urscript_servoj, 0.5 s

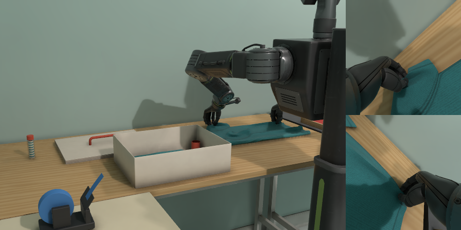R joints 87 54 -119 103 37 -44 80, 547 -256 12, 1 0 -100, 100 0 1, 1, tips 14 36 102, 18 50 104, 4 50 104, -10 47 102, -23 48 92. L joints 87 14 -120 74 51 -48 87, 628 45 12, 1 0 -100, -100 -1 -1, 1, tips 13 -37 101, 18 -50 104, 3 -51 104, -10 -50 102, -23 -51 92. Torso joints 682. Base. Camera -834 894 492, 89 -39 -25, -40 -92 0
servoj([1.5225, 0.9485, -2.0789, 1.7933, 0.6373, -0.7599, 1.3957]) # right
rq_move(251) # right
set_thumb([0.014, 0.036, 0.102]) # right
set_index([0.018, 0.050, 0.104]) # right
set_middle([0.004, 0.050, 0.104]) # right
set_ring([-0.010, 0.047, 0.102]) # right
set_little([-0.023, 0.048, 0.092]) # right
servoj([1.5193, 0.2415, -2.0929, 1.2902, 0.8968, -0.8456, 1.5184]) # left
rq_move(253) # left
set_thumb([0.013, -0.037, 0.101]) # left
set_index([0.018, -0.050, 0.104]) # left
set_middle([0.003, -0.051, 0.104]) # left
set_ring([-0.010, -0.050, 0.102]) # left
set_little([-0.023, -0.051, 0.092]) # left
set_torso([0.682])
set_base([0.000, 0.000, 0.0000])

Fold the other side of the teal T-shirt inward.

servoj([1.5173, 0.9448, -2.0806, 1.7884, 0.6404, -0.7576, 1.3945]) # right
rq_move(255) # right
set_thumb([0.014, 0.042, 0.099]) # right
set_index([0.017, 0.044, 0.102]) # right
set_middle([0.004, 0.048, 0.103]) # right
servoj([1.5150, 0.2425, -2.0940, 1.2966, 0.8955, -0.8500, 1.5213]) # left
rq_move(255) # left
set_thumb([0.014, -0.042, 0.100]) # left
set_index([0.018, -0.046, 0.103]) # left
set_middle([0.003, -0.048, 0.104]) # left
set_ring([-0.010, -0.047, 0.102]) # left
set_little([-0.023, -0.049, 0.092]) # left
